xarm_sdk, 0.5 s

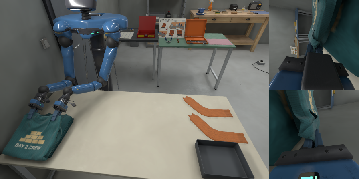R 694 -266 123, 91 -2 -41, 41 -1 91, 10. L 693 -86 124, 91 -11 -40, -40 5 -92, 11. Base. Camera 1289 573 907, -78 -12 -62, -13 99 -3
right.set_servo_cartesian([694.5, -266.4, 123.0, 113.9, 0.0, 88.5])
right.set_gripper_position(94)
left.set_servo_cartesian([693.0, -86.1, 123.6, -113.6, 0.0, -96.8])
left.set_gripper_position(97)
base.move(0.0, 0.0, 0.0)

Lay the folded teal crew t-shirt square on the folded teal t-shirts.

right.set_servo_cartesian([668.0, -266.3, 99.3, 114.0, 0.0, 89.0])
right.set_gripper_position(46)
left.set_servo_cartesian([666.1, -85.8, 100.4, -113.7, 0.0, -95.9])
left.set_gripper_position(48)
